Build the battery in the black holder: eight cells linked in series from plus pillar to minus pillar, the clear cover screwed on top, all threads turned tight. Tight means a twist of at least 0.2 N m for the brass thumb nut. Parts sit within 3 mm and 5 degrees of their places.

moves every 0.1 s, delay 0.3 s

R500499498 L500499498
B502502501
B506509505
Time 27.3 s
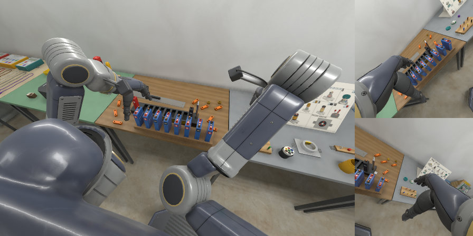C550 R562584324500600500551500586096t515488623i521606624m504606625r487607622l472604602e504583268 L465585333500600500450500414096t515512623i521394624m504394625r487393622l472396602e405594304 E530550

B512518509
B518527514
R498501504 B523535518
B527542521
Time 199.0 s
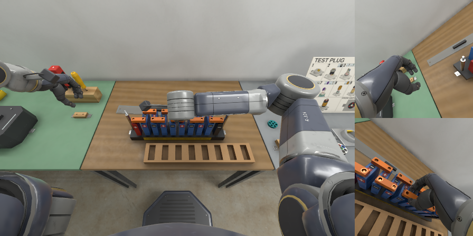C555 R500616331501600500505500600013t515532624i524559626m507560625r490543556l478542551e576566314 L404592335500600500500500400029t514475624i524431625m506431625r490460566l479461560e373553238 E500554

Rt501507498i499496499m500496498
R501499499t501500500i500499500m500499500
Rt500498500i500502500m500501500
Rt500498500i500503500m500503500
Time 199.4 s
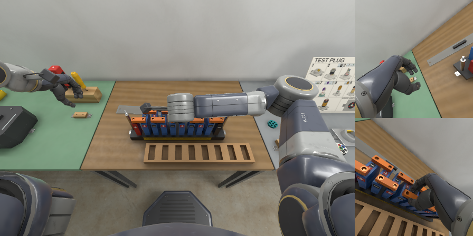C555 R500617331501600500505500600013t515531624i524559626m507560625r490543556l478542551e576567314 L404592335500600500500500400029t514475624i524431625m506431625r490460566l479461560e373553238 E500554

Rt500497500i500504500m500504500
R500497499t500501500i500500499m500500499
R500486499t500497500i500506500m500504500r500499502l500499502
R499476502i500505500r500499504l500499503e499486502
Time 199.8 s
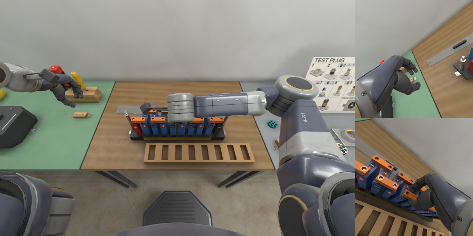C555 R500617331501600500505500600018t515529625i524562626m507562625r490543556l478542551e576567314 L404592335500600500500500400029t514475624i524431625m506431625r490460566l479461560e373553238 E500554

R490477514t500498500r501497505l501498506e490486504
R480485528i500501500r500499506l501499504e482490506
R473496537r500500504l500500503e475495507
R470505541r500500504l500500502e472501506 Le500500501
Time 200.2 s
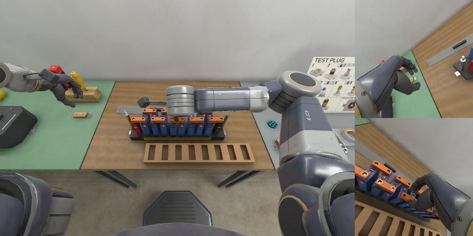C555 R499610333501600500505500600025t515526625i524567626m507566625r490542559l478541553e576564314 L404592335500600500500500400029t514475624i524431625m506431625r490460566l479461560e373553238 E500554

R469509542501500501500r500500502e468503505
R470512541r500500502
R472516539l501500501
R473520538r500500501
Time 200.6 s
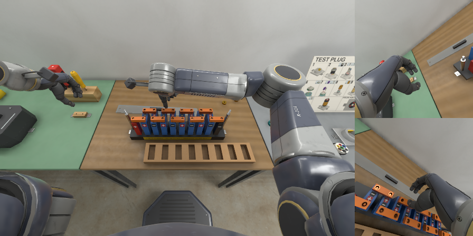C555 R487609349501600499505501600026t515526625i524568626m507567625r490540564l478540558e565561317 L404591335500600500500500400029t514475624i524431625m506431625r490460566l479461560e373553238 E500554

R475529534
R480538527l500499501e468516496
R489546515e479519495
R497549506e489524494
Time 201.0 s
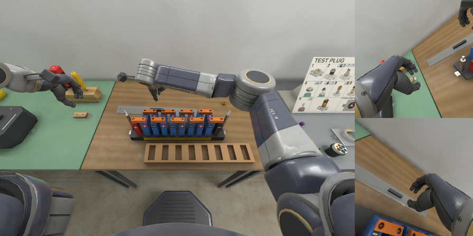C555 R474618367500600499505501600026t515526625i524568626m507567625r490541566l479540559e550565318 L404592335500600500500500400029t514475624i524431625m506431625r490460566l479461560e373552238 E500554

R501543500e493522495
R502532499e494516496
R502517499
hold
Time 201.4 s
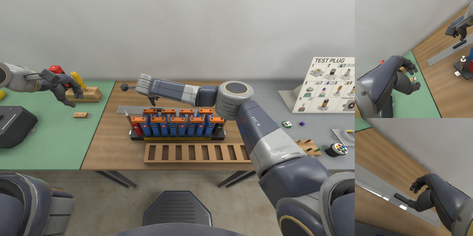C555 R469637373500600500505500600026t515526625i524568626m507567625r490540566l478539560e541573316 L404592335500600500500500400029t514475624i524431625m506431625r490460566l479461560e373552238 E500554

hold
R501499499500501500500
hold
hold
R501507499
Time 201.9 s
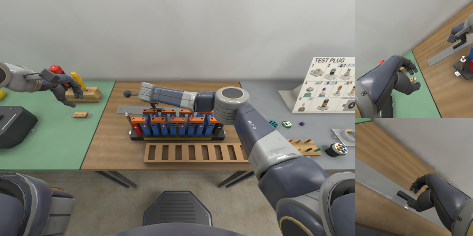C555 R470644373500600500505500600026t515526625i524568626m507567625r490540566l478539560e540577315 L404592335500600500500500400029t514475624i524431625m506431625r490460566l479461560e373552238 E500554

R502515499
R502517499500499500500
R502513499t500505500i500495500m499496500
R501508499t500506500i500494500m499495500
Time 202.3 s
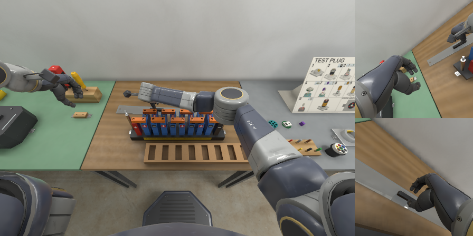C555 R470645373500600500506500600026t515526625i524568626m507567625r490540566l478539560e539578315 L404592335500600500500500400029t514475624i524431625m506431625r490460566l479461560e373552238 E500554

R501503499t500506500i500494500m500495500
Rt500505500i500493500m500495500
R501499499t500505500i500494500m500495500
Rt500500499i500493499m500495500
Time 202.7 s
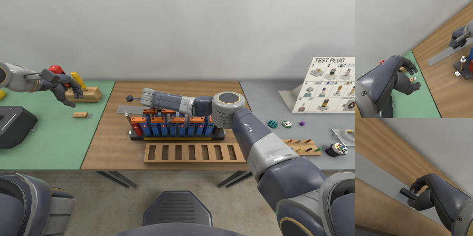C555 R470651373500600500505500600019t515530625i524564626m506564625r490540566l478539560e538581313 L404592335500600500500500400029t514475624i524431625m506431625r490460566l479461560e373552238 E500554

Rt500500499i499498499m500495500
Rt501508498i499495499m500498499
Rt501515496i498495498m500498498r500500497l501501498
Rt502520494i498492497m500496497
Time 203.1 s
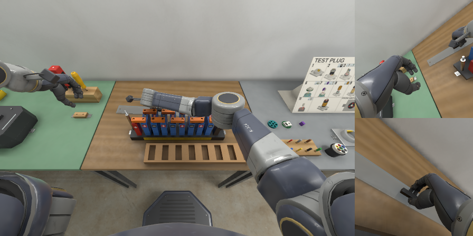C555 R470651373500600500505500600011t515532625i525558626m506559626r490540566l478539560e538581313 L404592335500600500500500400029t514475624i524431625m506431625r490460566l479461560e373552238 E500554

Rt502518495r500500497l501501497
R501497499t502516495m499494497r500500497
R501487499r500500497l500500498
R501475500r500500497l500500498
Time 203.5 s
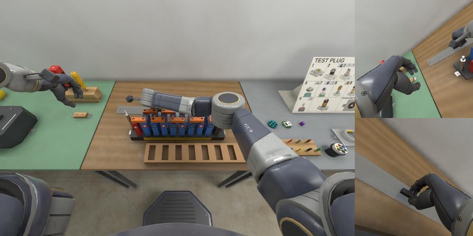C555 R470651373500600500505500600009t515534624i524558626m507558625r490540564l479540558e538581313 L404592335500600500500500400029t514475624i524431625m506431625r490460566l479461560e373552238 E500554

R501463499e505481506
R501457498500499500500r500501497l500501498e506478506
R502454498e507479505
R503455497t501515495r500501497l500501498e507480504
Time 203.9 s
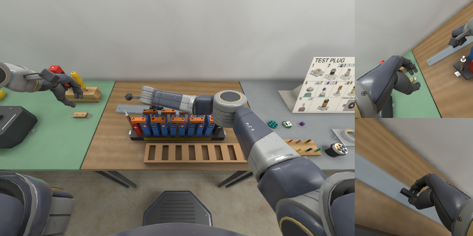C555 R470647373500600500505500600009t515534625i524558626m506559625r490540561l479540555e540579314 L404592335500600500500500400029t514475624i524431625m506431625r490460566l479461560e373552237 E500554

R506457492500499500500e511481504
R511459487r499501498l500501498e515482504
R516463481500499500500e522482503
R520468477
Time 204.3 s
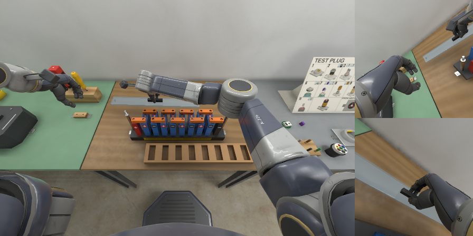C555 R470628372500600500504500600009t515534625i524558626m506559625r490541558l478541553e543570317 L404592335500600500500500400029t514475624i524431625m506431625r490460566l479461560e373552237 E500554

R523473473500499500500
R524477471
R526481470499499500500
R526483468499499500500e528492497
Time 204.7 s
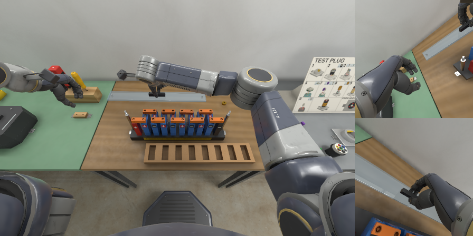C555 R476613365500600501503499600009t514534625i524558626m506559625r490542556l478542551e552562318 L404592335500600500500500400029t514475624i524431625m506431625r490460566l479461560e373552237 E500554

R527484468e527492496
R527486468e526494495
R527488468500499500500e525496493
R525491470e524496493
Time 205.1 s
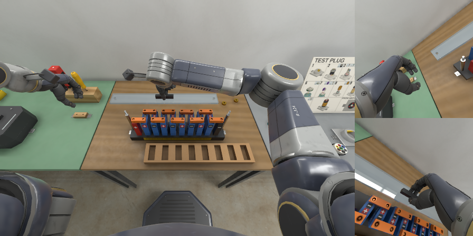C555 R487604353500600500502500600009t514534625i524558626m506559625r490542556l478542551e565559317 L404592335500600500500500400029t514475624i524431625m506431625r490460566l479461560e373552237 E500554

R517502480499499500500
R507511490
R502510496
hold
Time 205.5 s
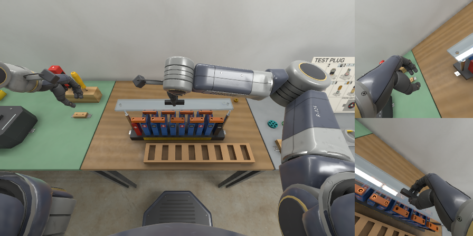C555 R498599339500600501501499600009t514534625i524558626m506559625r490542556l478542551e576557314 L404592335500600500500500400029t514475624i524431625m506431625r490460566l479461560e373552238 E500554

R501499499
hold
hold
hold
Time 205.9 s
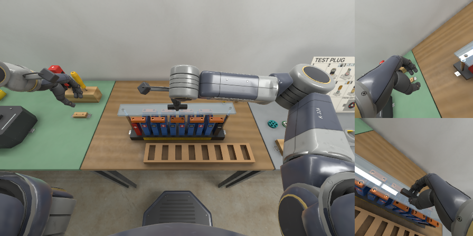C555 R500603337500600500500500600009t514534625i524558626m506559625r490542556l478542551e578559314 L404592335500600500500500400029t514475624i524431625m506431625r490460566l479461560e373552238 E500554

R501499499500501500500
hold
R500498499500502500500
R501498499
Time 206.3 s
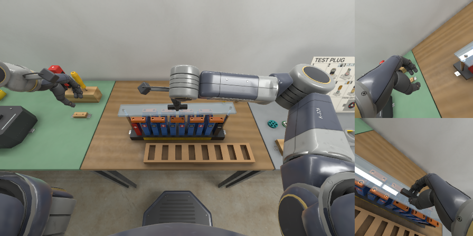C555 R500603337500600500500500600009t514534625i524558626m506559625r490542556l478542551e578559314 L404592335500600500500500400029t514475624i524431625m506431625r490460566l479461560e373552238 E500554

R501498499500502500500
hold
R501499499
R501500499
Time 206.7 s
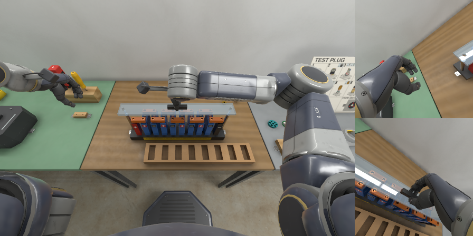C555 R499603337500600500502500600009t514534625i524558626m506559625r490542556l478542551e577559314 L404592335500600500500500400029t514475624i524431625m506431625r490460566l479461560e373552238 E500554

R501502498
R501503498
R501503499
R501503499
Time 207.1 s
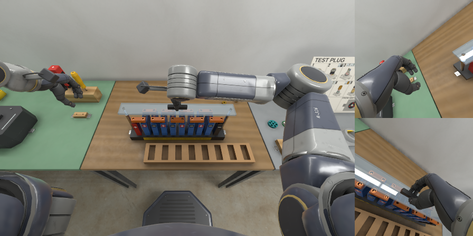C555 R499603337500600500504500600009t514534625i524558626m506559625r490542556l478542551e577559314 L404592335500600500500500400029t514475624i524431625m506431625r490460566l479461560e373552238 E500554

hold
hold
Rt503515495i499491497m500492496r500501500
hold
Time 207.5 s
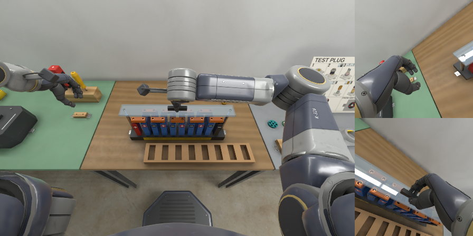C555 R499605337500600500504500600009t514534625i524558626m506559625r490542556l478542551e577560314 L404592335500600500500500400029t514475624i524431625m506431625r490460566l479461560e373552238 E500554

hold
R501500499
R502502499
R502503499
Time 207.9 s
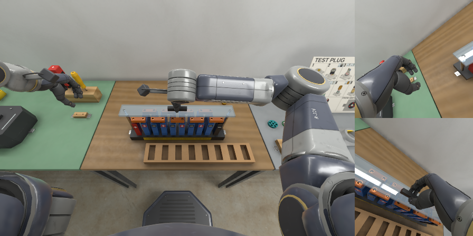C555 R499605337500600500504500600009t515534625i524558626m506559625r490543556l478542551e577560314 L404592335500600500500500400029t514475624i524431625m506431625r490460566l479461560e373552238 E500554

R501503499
R501503498
R501503498
hold
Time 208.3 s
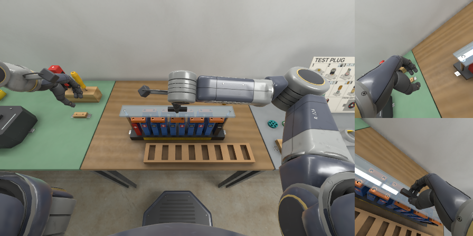C555 R500606337500600500504500600009t515534625i524558626m506559625r490543556l478542551e577561314 L404592335500600500500500400029t514475624i524431625m506431625r490460566l479461560e373552238 E500554

R501499499
hold
hold
R501501499
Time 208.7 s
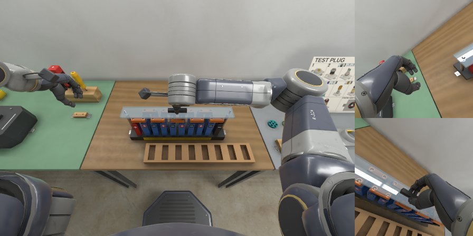C555 R500608337500600500503500600009t515534625i524558626m506559625r490543556l478542551e577562314 L404592335500600500500500400029t514475624i524431625m506431625r490460566l479461560e373552238 E500554

R501503499
R501504499e499499500
R501504499
R501502499
hold
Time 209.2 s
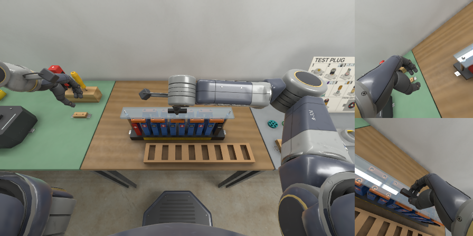C555 R500609337500600500503501600009t515534625i524558626m506559625r490543556l478542551e577563314 L404592335500600500500500400029t514475624i524431625m506431625r490460566l479461560e373552238 E500554

hold
R501499499t501508498i499496499m500496499
Rt500499500i500499500m500499500
Rt500498500i500502500m500502500
Rt500498500i500503500m500503500
Rt500497500i500504500m500504500
R501497499t500501500i500500499m500500499
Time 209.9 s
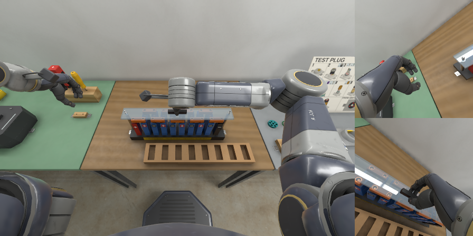C555 R500610337500600500504500600010t515533625i524558626m507559625r490543556l478542551e577562314 L404591335500600500500500400029t514475624i524431625m506431625r490460566l479461560e373552238 E500554

R501486499t500493500i500508500m500507500r500499502l500499502
R504477500501499500500t500489499i499514499m500513500r500499504
R517481509500498500500i499513500m500512501l501498505
R531490520500497500500r500499506l500499504e534496486
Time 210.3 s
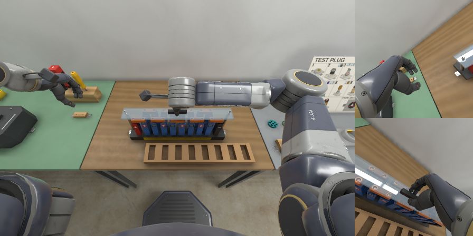C555 R500610337500600500503500600016t515530625i524561626m507562625r490543556l478542551e577562314 L404591335500600500500500400029t514475624i524431625m506431625r490460566l479461560e373552238 E500554

R540502526500496500500l500500503e538500481
R543510528500496500500r500499505l500500502
R542514528500497500500r500500502l501500502
R541515528501497500500r500500502e530511477
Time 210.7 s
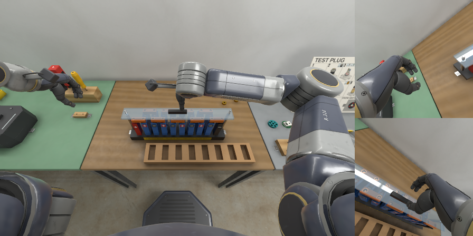C555 R506603342500600500501500600039t514520624i524574625m507574626r490541561l478540556e585559311 L404592335500600500500500400029t514475624i524431625m506431625r490460566l479461560e373552238 E500554

R541515528501497500500e527510477
R542515528500497500500l500499501e522510479
R542516528500497500500e517510482
R541515528e513509485
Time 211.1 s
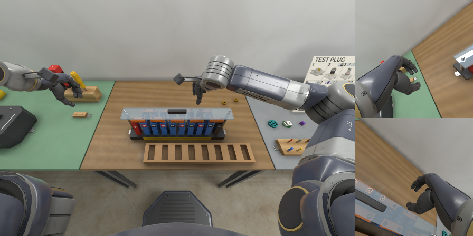C555 R524608354500600500495500600040t514519624i524575626m507574626r490541565l478540558e600563301 L404591335500600500500500400029t514475624i524431625m506431625r490460566l479461560e373552238 E500554

R541515528501498500500l501500501e510510487
R541515528500497500500e507509490
R541516527500497500500e504509493
R541517527501497500500e501508497
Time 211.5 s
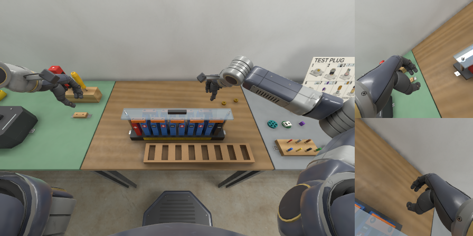C555 R542616367500600500491500600040t514519624i524575626m507574626r490541566l478539559e608568293 L404592335500600500500500400029t514475624i524431625m506431625r490460566l479461560e372552238 E500554

R539521526501496500500
R536525524501496500500
R526534518501497500500
R516540511501497499500
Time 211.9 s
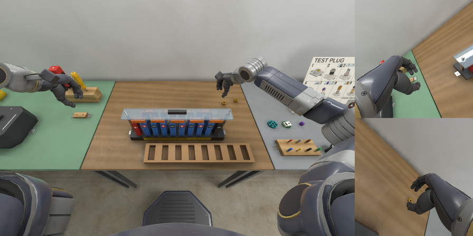C555 R560623380500600500487500599040t514519624i524575626m507574626r490541566l479539560e610572290 L404592335500600500500500400029t514475624i524431625m506431625r490460566l479461560e372553238 E500554

R507537504e491518503
R501529500500498500500e493512502
R500515498500499500500
R500505498
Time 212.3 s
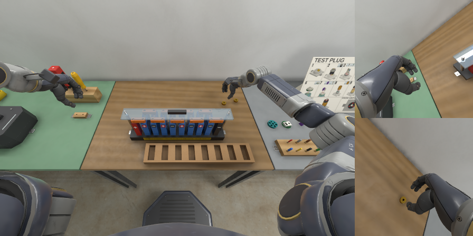C555 R571638388500600500481500598040t514519624i524575626m507574626r490541566l479539560e607580290 L404592335500600500500500400029t514475624i524431625m506431625r490460566l479461560e372552238 E500554

hold
hold
hold
hold
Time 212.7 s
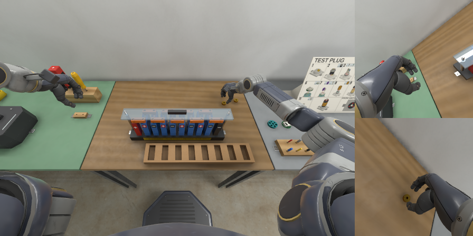C555 R572646388500600500480500598040t514519624i524575626m507574626r490541566l479539560e605583290 L404592335500600500500500400029t514475624i524431625m506431625r490460566l479461560e372552238 E500554

R500507499
R499515499
R499517498
R500514498t501503501i500495500m500495500
R500508499t501511501i500488500m500487500
